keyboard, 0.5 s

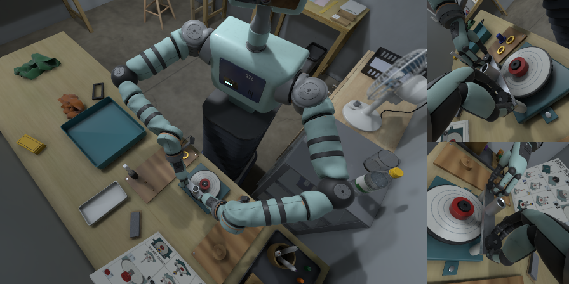R -83 762 240, 0 100 1, 27 1 -96, 22, tips 7 22 103, 18 57 105, 4 57 105. L 22 762 141, 0 100 0, 80 0 -60, 20, tips 19 -23 104, 17 -57 105, 2 -55 104. Base. Camera 850, 4 88 47, 100 -5 0

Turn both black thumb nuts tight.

R> e4 x16 thumb 3 7 -5 index 0 -6 -3 middle 0 -6 -2 L> w1 e4 x15 thumb -4 -1 -1 index 0 0 -1
